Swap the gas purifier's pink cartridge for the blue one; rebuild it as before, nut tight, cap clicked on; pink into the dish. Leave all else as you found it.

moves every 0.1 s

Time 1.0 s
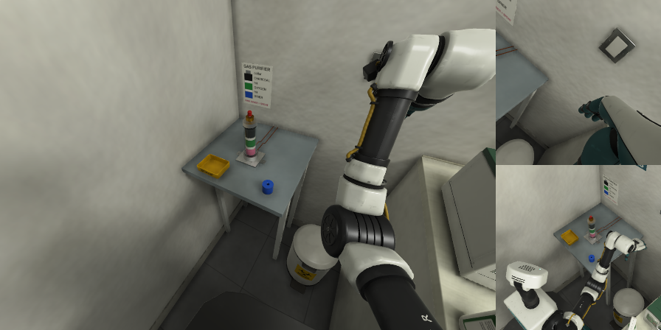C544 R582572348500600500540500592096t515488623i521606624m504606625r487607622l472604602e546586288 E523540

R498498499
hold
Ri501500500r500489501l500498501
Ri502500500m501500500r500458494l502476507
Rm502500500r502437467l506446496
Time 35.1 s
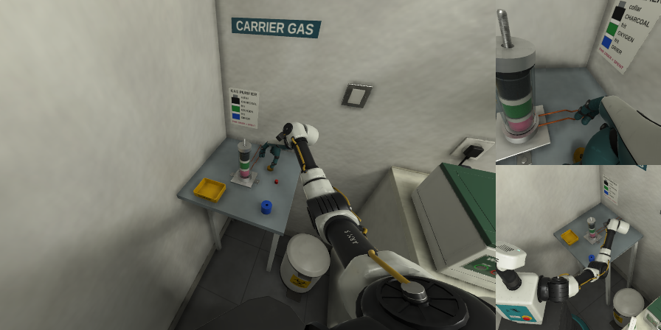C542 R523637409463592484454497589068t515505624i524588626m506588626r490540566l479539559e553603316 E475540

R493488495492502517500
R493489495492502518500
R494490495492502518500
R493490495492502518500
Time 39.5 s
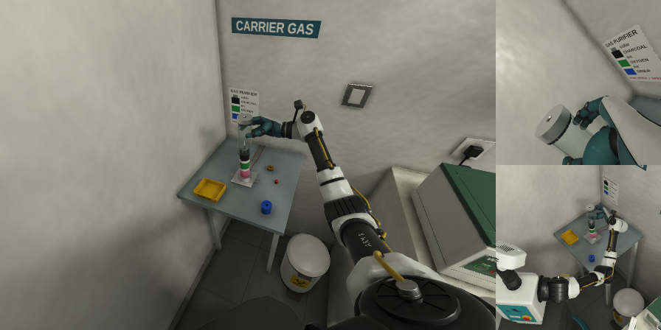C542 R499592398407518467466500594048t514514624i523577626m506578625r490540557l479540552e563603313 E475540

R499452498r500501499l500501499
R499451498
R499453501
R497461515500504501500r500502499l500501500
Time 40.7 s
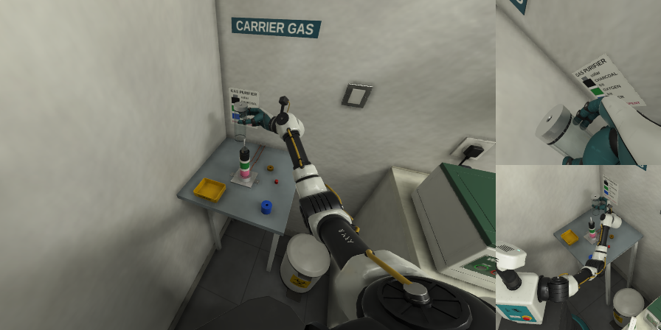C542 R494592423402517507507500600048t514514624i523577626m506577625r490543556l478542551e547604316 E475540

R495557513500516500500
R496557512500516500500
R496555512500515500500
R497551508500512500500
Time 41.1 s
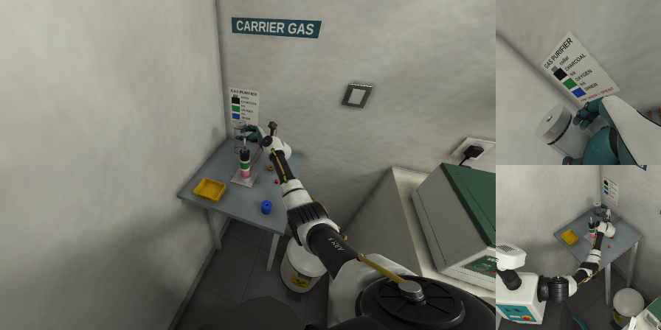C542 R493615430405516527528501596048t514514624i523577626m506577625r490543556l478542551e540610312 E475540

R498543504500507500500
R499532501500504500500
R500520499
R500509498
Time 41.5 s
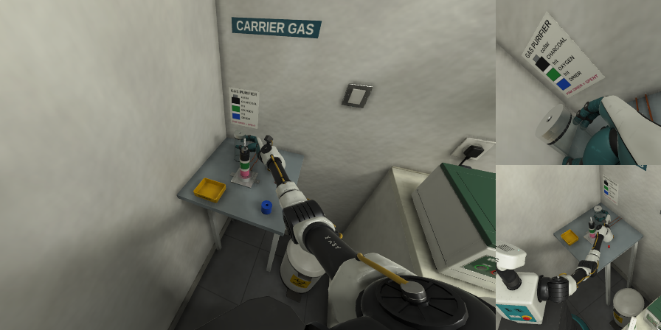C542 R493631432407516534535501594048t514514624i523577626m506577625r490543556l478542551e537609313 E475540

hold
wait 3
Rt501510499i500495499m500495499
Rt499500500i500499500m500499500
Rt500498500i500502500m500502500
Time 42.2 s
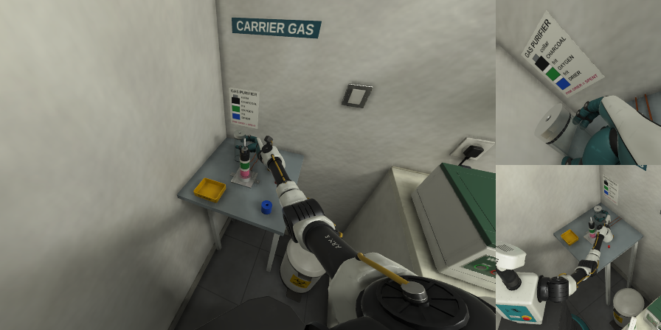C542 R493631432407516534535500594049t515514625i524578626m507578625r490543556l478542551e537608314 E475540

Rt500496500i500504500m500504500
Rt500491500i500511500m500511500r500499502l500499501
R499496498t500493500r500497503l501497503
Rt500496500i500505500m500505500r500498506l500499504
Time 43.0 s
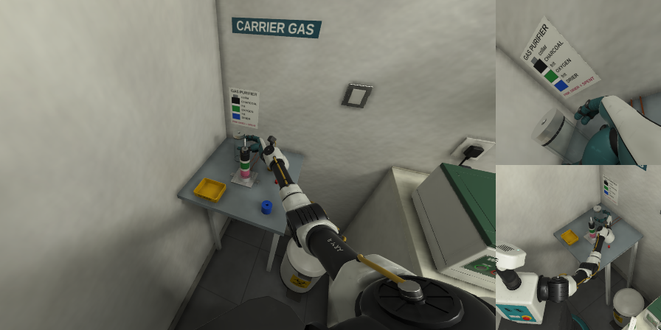C542 R497630430407517534534501594069t515505625i524588626m507588626r490540562l478540557e541611311 E475540

R531488479500493494500r500500502l500500501
R521491478500490490500r500500502
R510494480501487488500r500500502l500499501
R503496482501485487500r500500502l501499502
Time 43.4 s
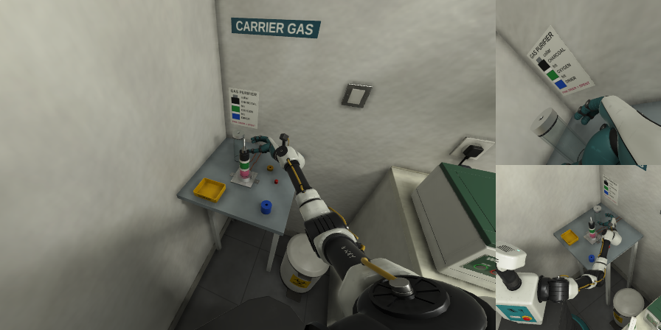C542 R506627423407528522522497598068t515505625i524588626m507588626r490540565l478540558e552614307 E475540

R503497483500485487500
R502496483500486487500
R503495482501486487500
R502495482501486487500
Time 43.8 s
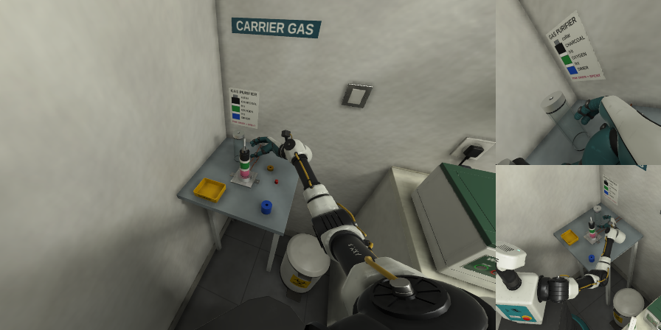C542 R508628415411545504501495600068t515505625i524588626m507588626r490540566l479539560e557612308 E475540

R502495482500486487500
R502496482500486487500
R502497483500486487500
R501497482500486487500
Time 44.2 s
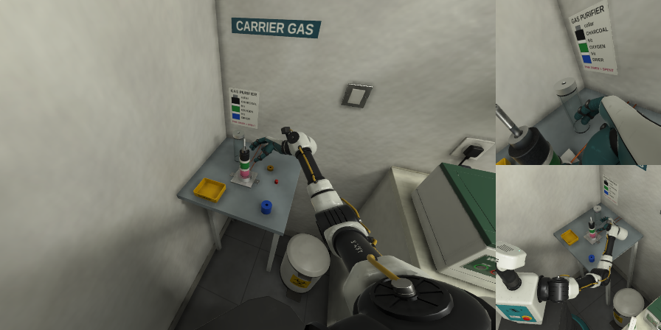C542 R509628408421560487481496598068t515505625i524588626m507588626r490540566l479539560e558609310 E475540

R497497482500486488500
R488500482500490490500
R477504482500493494500
R472506484
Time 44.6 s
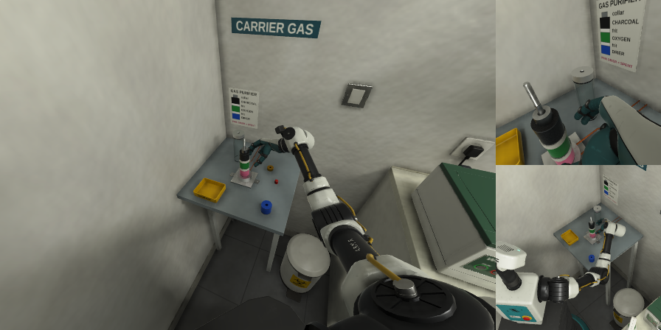C542 R505629401433570477467500594068t515505625i524588626m507588626r490540566l479539560e555610310 E475540

R475505488500499499500
R485502493
hold
hold
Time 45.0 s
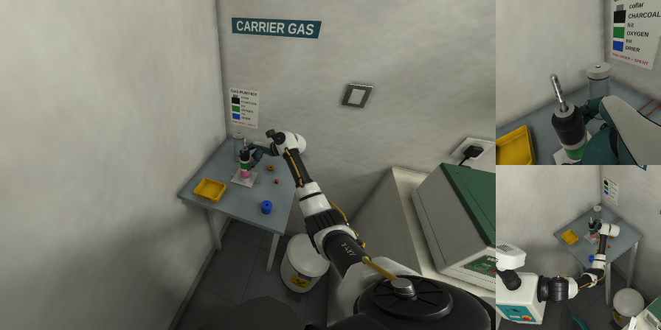C542 R499631398434571476466500594068t515505625i524588626m507588626r490540566l479539560e552613308 E475540

hold
hold
R498498499t500505500i500496500m499494500
R497499499t500511500i500490500m499488500
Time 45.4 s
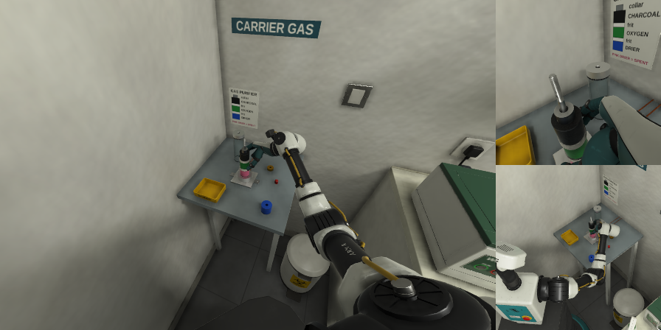C542 R498631398433571476466500594062t515508625i524586626m506585626r490540566l479539560e551613308 E475540

Rt500511500i500490500m500488500
Rt500510500i500489500m500488500
Rt500510500i500488500
R500498498t500509500i500493500m500494500
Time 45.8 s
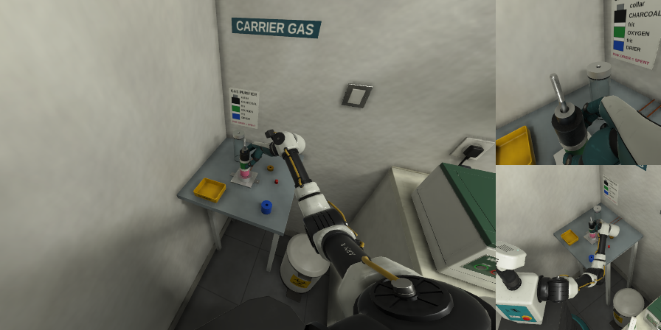C542 R498631398433571476466500594037t515520625i524571626m506572626r490540566l479539560e551613309 E475540

Rt500499499i500498499m500498499
Rt500508498i499495499m500494498r500500499l500500499
Rt501517495i498491497m500490496r500500497l500500497
R500496498t502524494i498488497m500487495
R500487498r500500497l501500497
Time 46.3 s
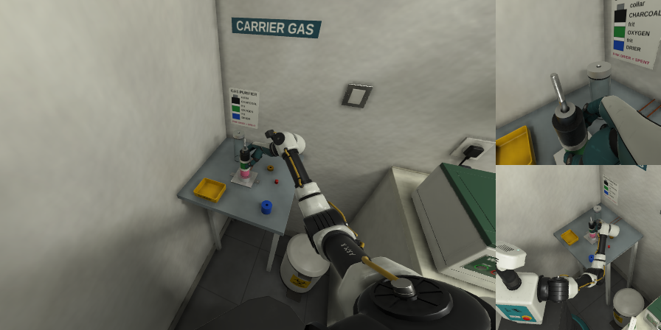C542 R498631398433571476466500594035t515521624i524570625m506571625r491540564l479539558e551613308 E475540

R500476499t502523494i499487497m499486496r500500497
R500463499l501501498
R500457498i499488497r500500497l500500498
R500453498
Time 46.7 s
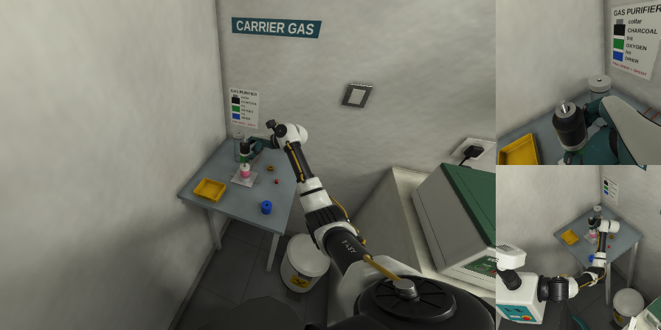C542 R498619398433571476466500594034t515521624i524570625m506571625r491540560l479540555e552610310 E475540

R500453498r499500497l500500498
R500452498
R500453498
R500453498r500501499l500501498
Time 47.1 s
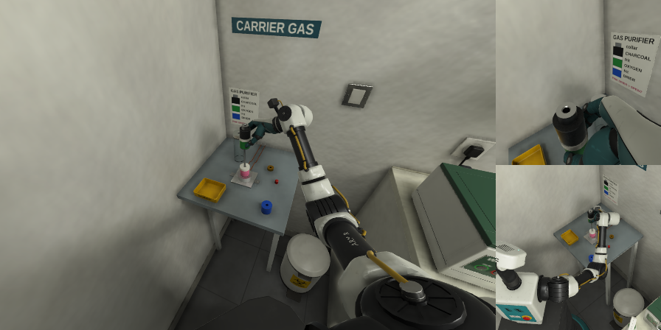C542 R498602398433571476466500594034t515521624i524570625m506571625r490540558l479540553e552604315 E475540

R500454496
R500463482501499499500
R499474467501499498500r500501499l500501499
R499498458501500498500
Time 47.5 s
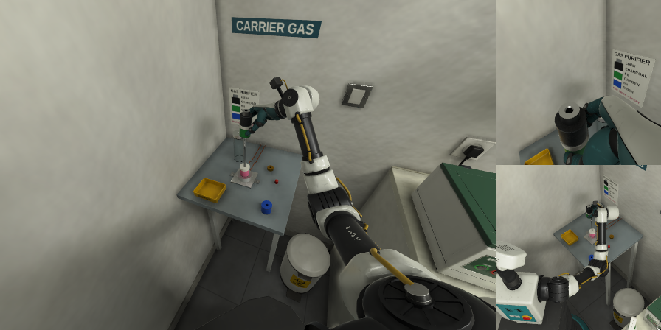C542 R498587392435572476466500594034t515521624i524569625m506570625r490541557l478541551e554601317 E475540

R499522458
R499542464t501524494r500502499
R499549472
R499553478
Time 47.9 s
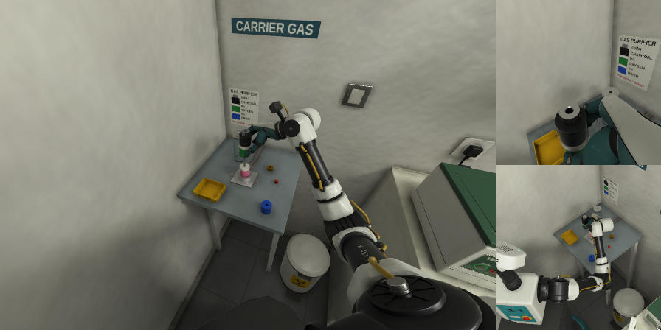C542 R498598379435573477466499594034t515521624i524569625m506570625r490543556l478542550e564612304 E475540

R499554480
R499554481
R499555482
R500554483
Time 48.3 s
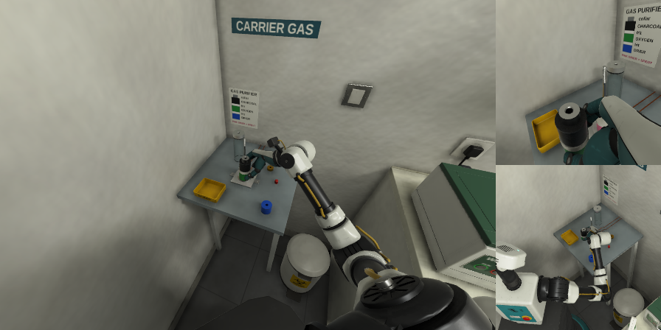C542 R498624371435572477466500594034t515521624i524569625m506570625r490543555l478542550e568621291 E475540

R500553484
R500549488
R499542493
R499531497
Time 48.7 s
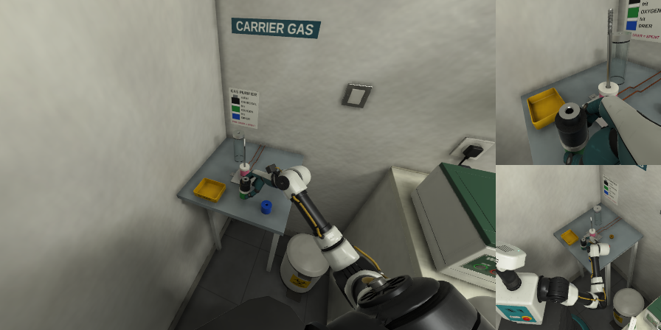C542 R498642367435572477466500594034t515521624i524569625m506570625r490543555l478542550e567627281 E475540

R499520498
R500509499
hold
hold
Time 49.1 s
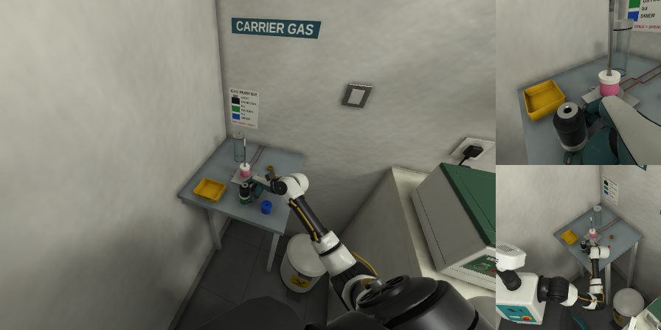C542 R498650366435572477466500594034t515521624i524569625m506570625r490543555l478542550e565628280 E475540

Rt501518496i499492499m500490497
R499498500t500506499i500497499m500497499
Rt500499500i500501500m500501500
R499498499t500497500i500503500m500503500
Rt500496500i500505500m500505500
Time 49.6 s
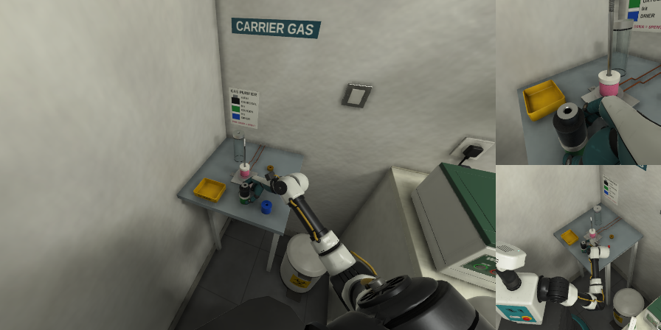C542 R498650366435572477466500594038t515518624i524571625m506572626r490543555l478542550e565628280 E475540

Rt500490500i500512500m500512500r500498504l500498503
Rt500493500m500510500r500499503l500499503
R501497500i499506500m500506500r500498506l501498506
R511495504m500501500l501499503
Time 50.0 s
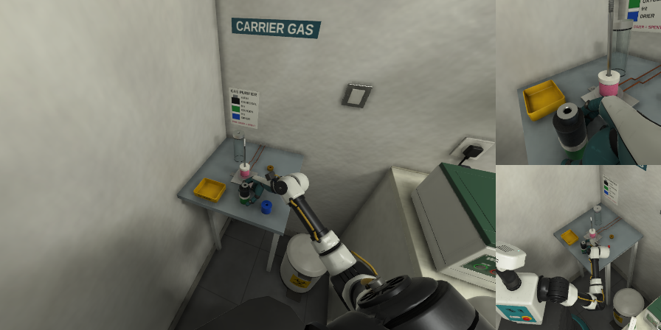C542 R499649367435572477466500594057t515510624i524582625m506583626r490541561l478540555e566628280 E475540

R522491509
R533489517501500498500t500501500r500500502l500500502
R537487525501500496500t500501500r500500502
R534485534502500494500
